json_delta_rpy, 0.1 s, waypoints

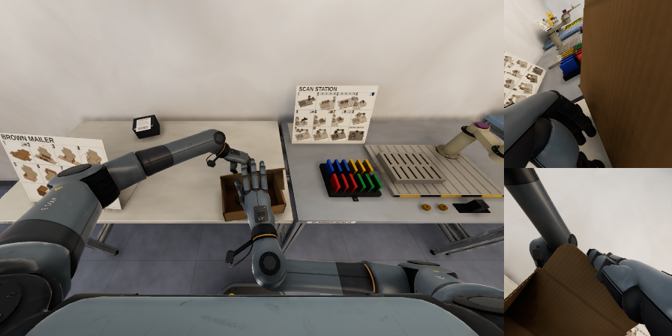R 398 4 202, 75 8 -66, 65 8 75, 28, tips 58 103 74, 33 142 97, 6 153 101, -22 144 97. L 572 39 73, -13 -11 -99, -17 98 -9, 30, tips 17 -23 124, 26 -70 125, 6 -70 124, -15 -70 121. Base. Head 0 51. Camera 126 1 672, 63 0 -78, 0 -100 0

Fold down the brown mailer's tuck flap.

{"right": {"position": {"x": -7.2, "y": -0.8, "z": -16.7}, "rotation": {"roll": 0.0, "pitch": 2.2, "yaw": -0.2}, "grip": 0.30, "thumb": {"thumb_x": 0.7, "thumb_y": 0.3, "thumb_z": -0.1}, "index": {"index_x": 0.0, "index_y": 0.1, "index_z": -0.1}, "ring": {"ring_x": -0.1, "ring_y": -0.5, "ring_z": 0.4}}, "left": {"position": {"x": -2.5, "y": -0.3, "z": -0.4}, "rotation": {"roll": 0.0, "pitch": 0.1, "yaw": -0.6}, "grip": 0.31, "thumb": {"thumb_x": -0.3, "thumb_y": 0.4, "thumb_z": 0.0}, "index": {"index_x": 0.0, "index_y": -0.2, "index_z": 0.0}, "middle": {"middle_x": 0.0, "middle_y": -0.8, "middle_z": 0.9}, "ring": {"ring_x": -0.1, "ring_y": 0.0, "ring_z": 0.0}}, "head": {"pan": -0.2, "tilt": 0.0}}
